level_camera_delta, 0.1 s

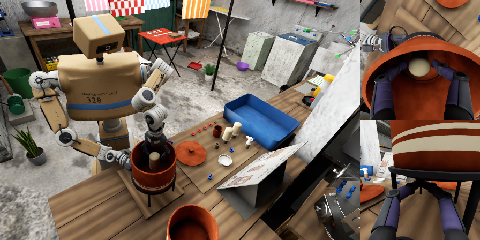R -70 804 554, 90 -17 -41, -41 2 -91, 0, tips 0 -6 145, 0 7 146. L -51 688 546, 0 100 0, 97 0 -26, 51, tips 0 34 145, 0 -34 146. Base. Camera 907, 6 65 76, 100 -9 0

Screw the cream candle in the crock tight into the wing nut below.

R500500500500500500500t500525485i500462473 L500499500500482500501t500501501i500500500 B500500500
